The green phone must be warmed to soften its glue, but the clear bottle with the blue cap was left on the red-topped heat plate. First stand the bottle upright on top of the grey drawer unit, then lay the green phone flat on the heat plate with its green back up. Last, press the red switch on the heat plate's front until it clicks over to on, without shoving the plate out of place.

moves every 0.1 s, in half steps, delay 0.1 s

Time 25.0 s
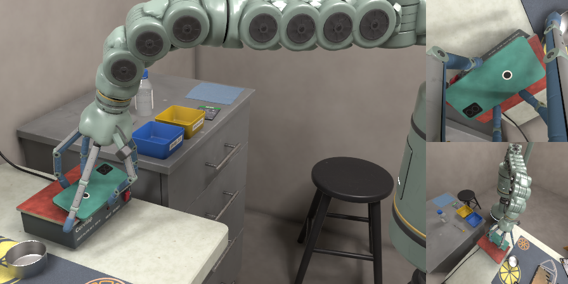C526 R440625446469594514414466538079t500452691i615463684m526536691r474536691l397467689e516543443

R500498500t500499500m501501500r499501500
R501490504t500499500m501502500r499502500
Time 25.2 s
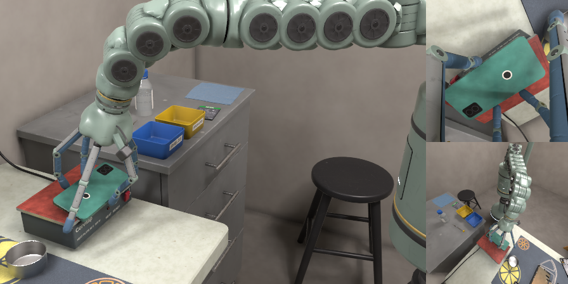C526 R440625446469594514414466538082t500450691i617462683m527537691r473537691l397467689e516543443

R500482508t500495500i504499497m504505500r496505500l493498497
R495486510501500504500i513496490r496505500l480494489
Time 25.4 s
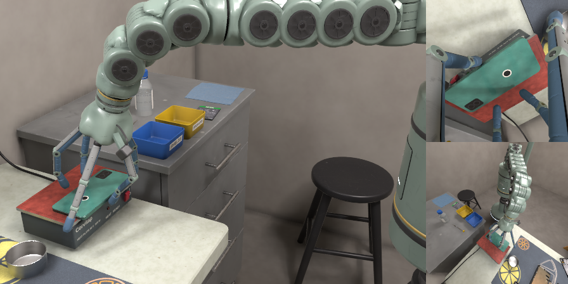C526 R440624446469594514414466538083t500450691i616462684m527538691r473538691l397467689e516541443

R486492509504500505500t500497500i512496491l477492486
R482496508504500507500t500501500i518494485l478493484
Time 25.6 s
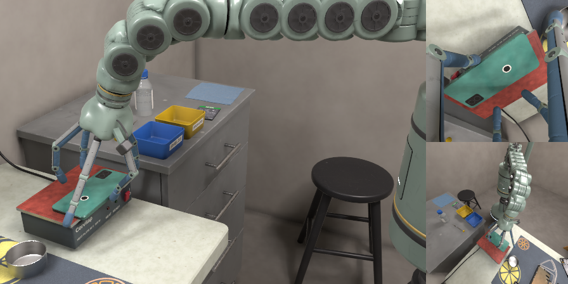C526 R440622448468594514414465538092t500446691i618462682m530541691r470541691l389464686e516539444

R480498509502500508500l484495487
R482498510502500508500l489497491
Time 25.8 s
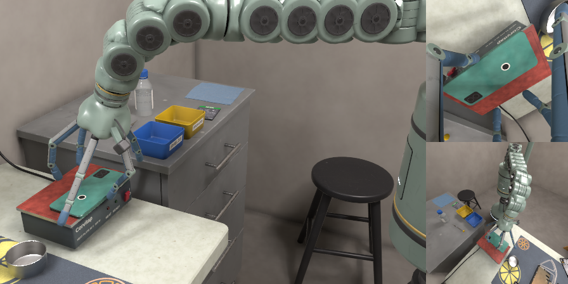C526 R438621448466593515415462537094t500445691i626459676m531542691r469542691l374459675e516540444

R482500510505500509500t500502501i510497491m501501501l494498495
R482500508505500509500i508497493
